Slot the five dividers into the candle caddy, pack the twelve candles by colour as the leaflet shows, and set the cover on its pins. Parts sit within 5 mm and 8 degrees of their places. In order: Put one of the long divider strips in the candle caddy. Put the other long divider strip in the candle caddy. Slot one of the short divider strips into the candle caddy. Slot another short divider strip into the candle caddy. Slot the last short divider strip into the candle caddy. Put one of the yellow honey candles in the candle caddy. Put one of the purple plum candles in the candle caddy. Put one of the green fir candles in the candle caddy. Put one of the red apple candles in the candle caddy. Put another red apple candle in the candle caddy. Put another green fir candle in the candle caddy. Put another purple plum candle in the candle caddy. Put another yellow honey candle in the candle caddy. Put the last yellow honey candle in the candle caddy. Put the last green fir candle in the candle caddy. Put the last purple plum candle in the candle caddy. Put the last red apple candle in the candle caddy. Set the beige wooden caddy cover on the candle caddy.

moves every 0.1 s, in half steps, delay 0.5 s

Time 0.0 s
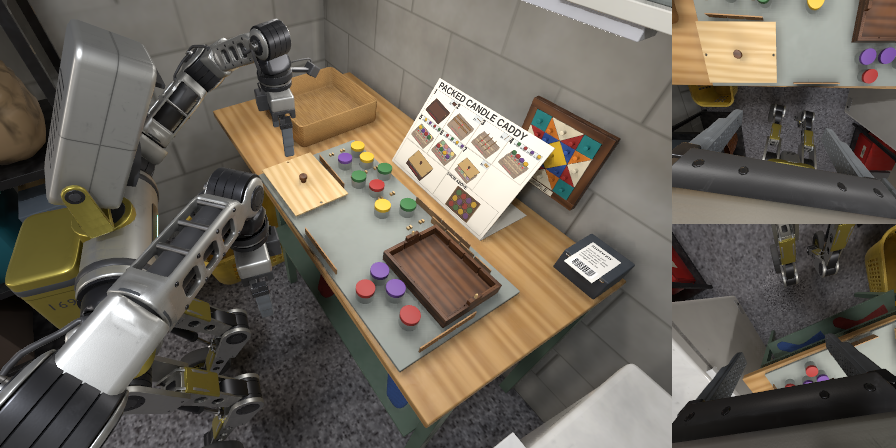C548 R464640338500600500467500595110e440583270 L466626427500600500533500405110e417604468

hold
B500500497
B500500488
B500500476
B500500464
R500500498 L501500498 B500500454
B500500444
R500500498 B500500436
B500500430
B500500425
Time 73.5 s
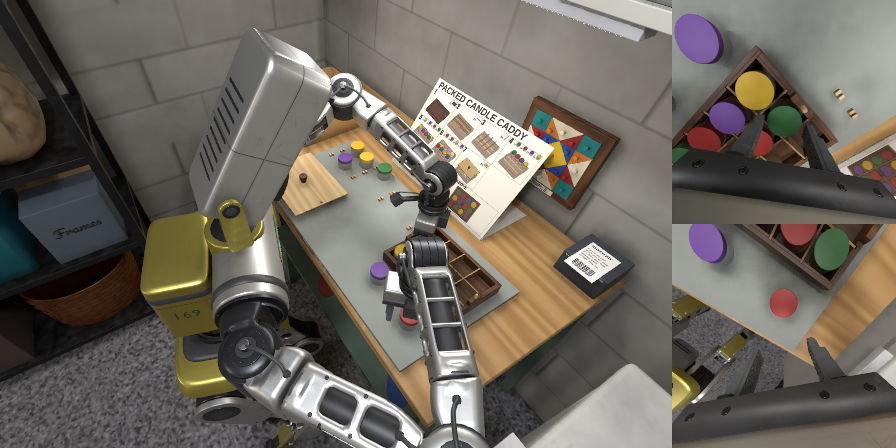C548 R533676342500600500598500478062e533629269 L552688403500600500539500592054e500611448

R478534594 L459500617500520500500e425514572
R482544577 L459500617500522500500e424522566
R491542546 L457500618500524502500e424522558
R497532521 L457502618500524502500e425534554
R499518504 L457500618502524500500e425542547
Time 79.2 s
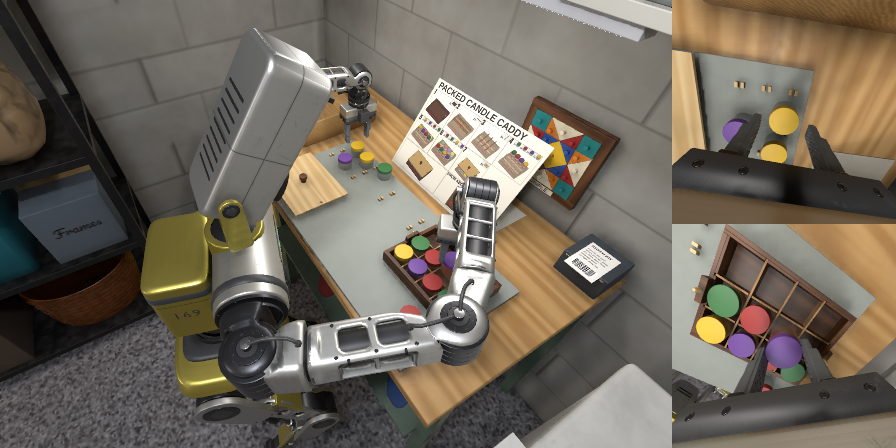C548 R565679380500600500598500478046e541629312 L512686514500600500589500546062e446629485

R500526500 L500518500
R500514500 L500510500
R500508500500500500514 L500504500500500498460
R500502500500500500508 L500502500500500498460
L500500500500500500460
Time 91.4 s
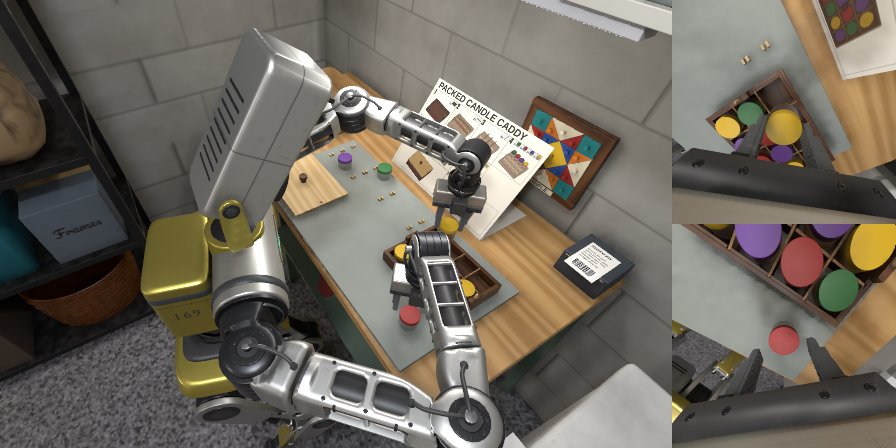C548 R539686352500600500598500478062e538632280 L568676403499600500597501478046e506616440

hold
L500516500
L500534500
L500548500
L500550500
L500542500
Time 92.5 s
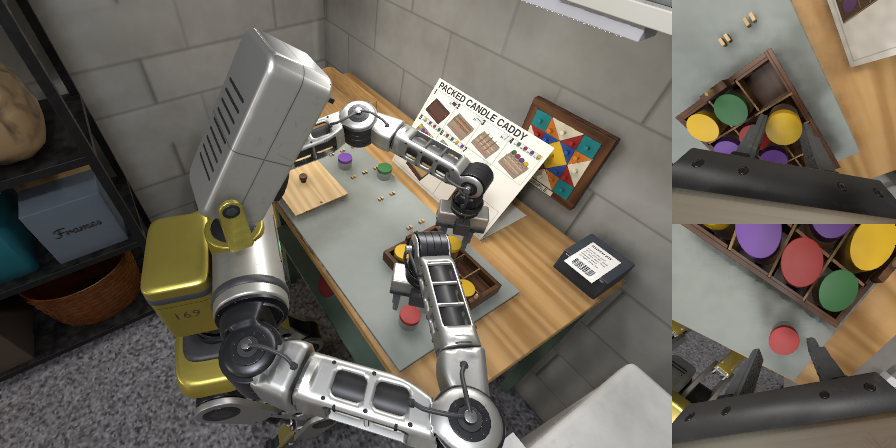C548 R539686352500600500598500478062e538632280 L570688399500600500597500478046e509623437

hold
L500498500
L500486500
L500470500
L497452505
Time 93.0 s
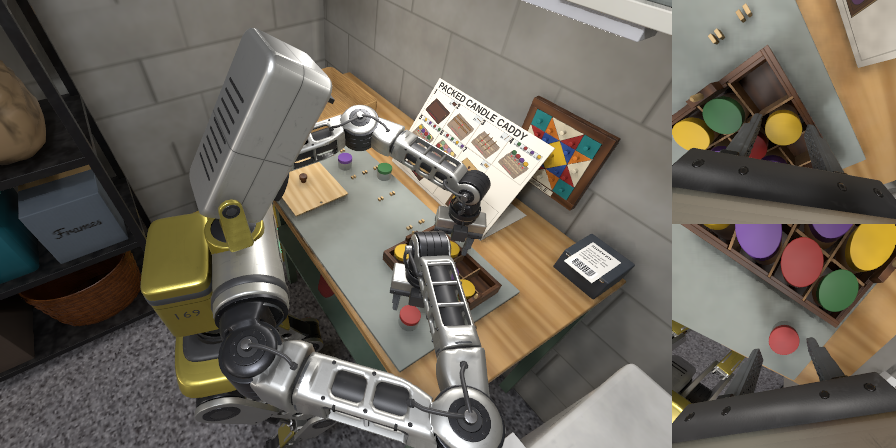C548 R539686352500600500598500478062e538632280 L570692399500600500597500478054e510625437

L493444514500500500508
L482458544
L469478576
L458492603e449484585
L454498612e439488587
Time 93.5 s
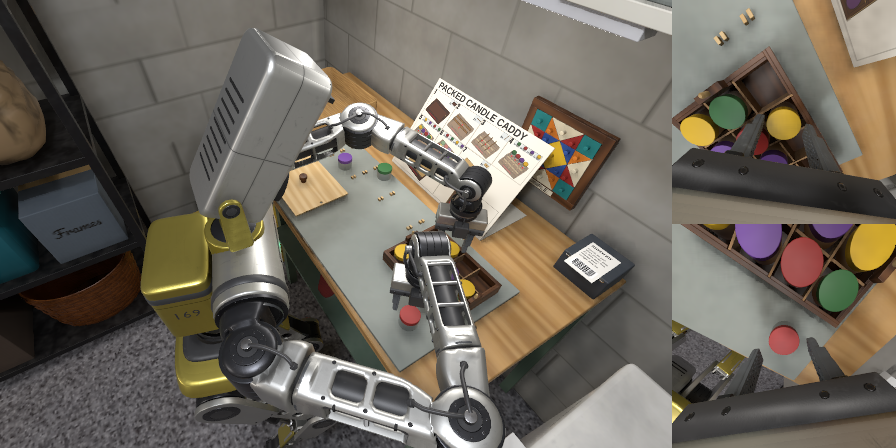C548 R539686352500600500598500478062e538632280 L570688399500600500597500478054e509623437

L450500615e432496585
L450502615e431502577
L450500615e429506569
L450500615e429508561
L451500617e431508552
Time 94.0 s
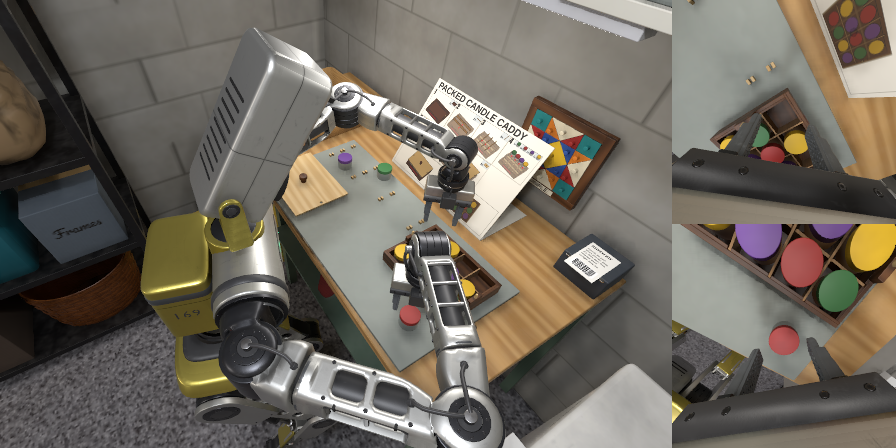C548 R539686352500600500598500478062e538632280 L562680417500600500597500478062e502618450

L453500617
L452502615
L452504613
L454512606
L461522592
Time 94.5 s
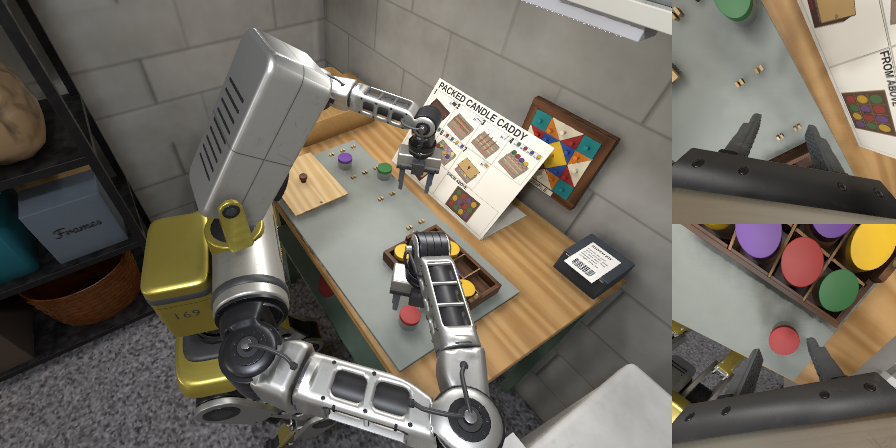C548 R539686352500600500598500478062e538632280 L549680448500600500597500478062e483618470

L474528560
L487526530
L497516511
hold
hold
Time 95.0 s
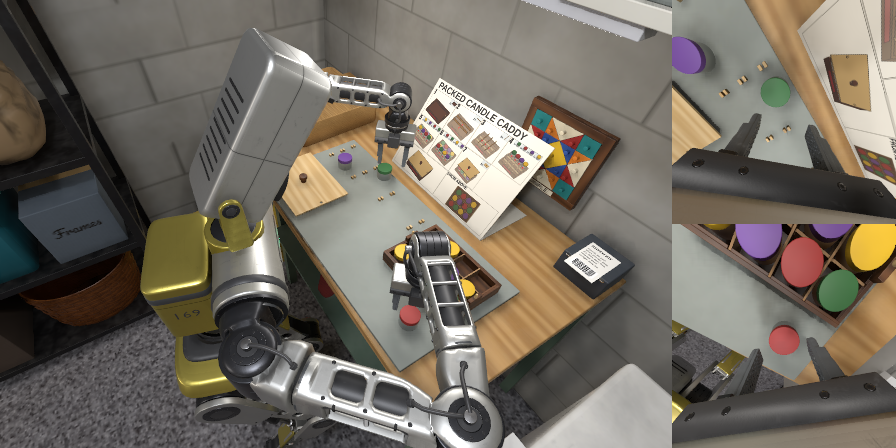C548 R539686352500600500598500478062e538632280 L537682477500600500597500478062e466623480

hold
L502512500
L502522500
L502530500
L502530500e502504500
L500524500e502502500
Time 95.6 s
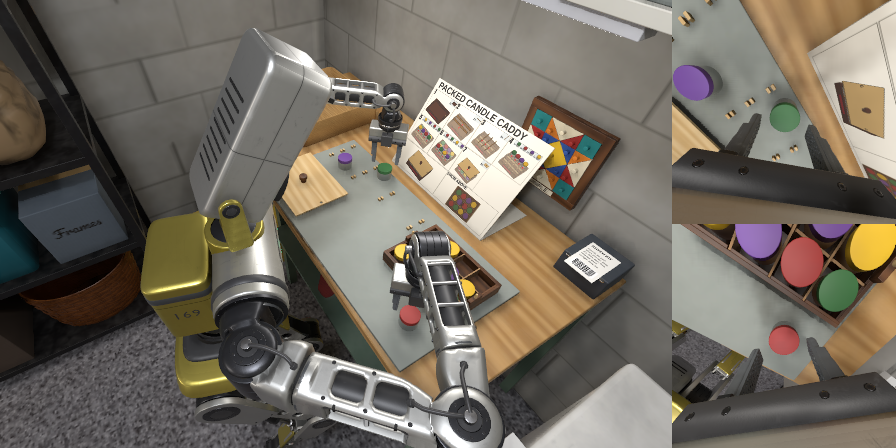C548 R539686352500600500598500478062e538632280 L534686484500600500597500478062e462626482

L500516500e500502500
L500510500e500502500
L500504500500500500460
L500502500500500498460
L500500500500500498460
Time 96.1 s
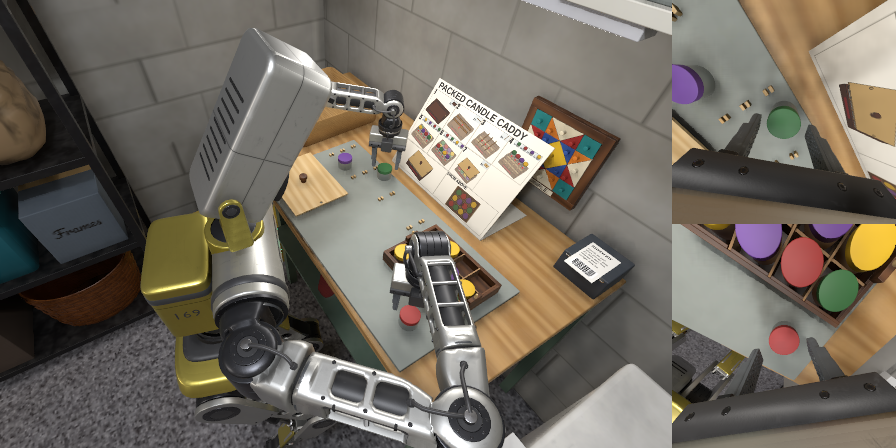C548 R539686352500600500598500478062e538632280 L534692484500600500597501478062e463627482

L500500500500500500490
L500498500500500500490
L500486500500500500490
L500466500
L503440495
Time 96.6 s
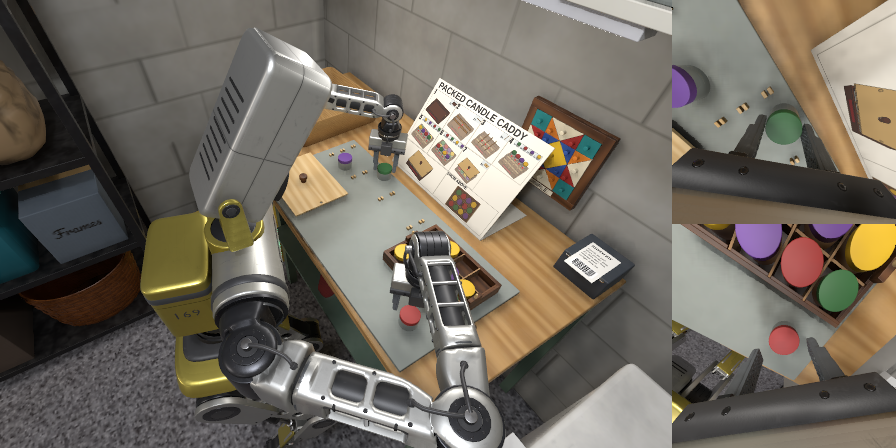C548 R539686352500600500598500478062e538632280 L534694483500600500597500478047e463627482

L507422486
L518426463
L528444437
L538468412e544472477
L544486396e554474470
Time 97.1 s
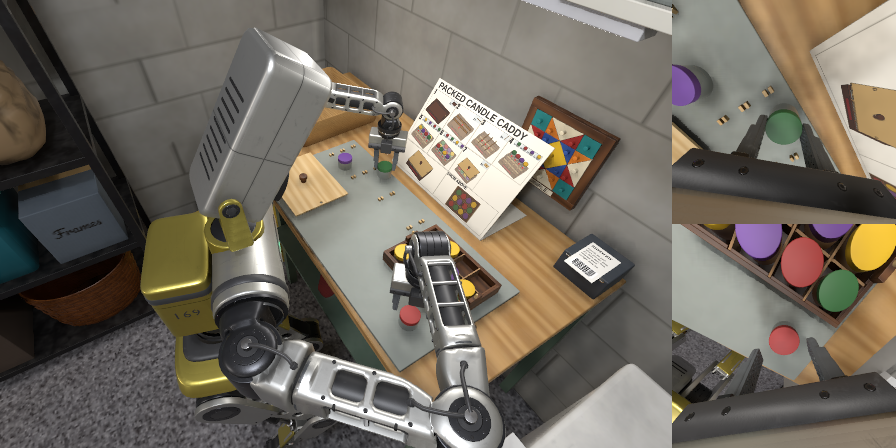C548 R539686352500600500598500478062e538632280 L534691484500600500597500478046e463626482

L551496389e563480464
L552498384e566486459
L551500382e570484450
L551500382
L554500384
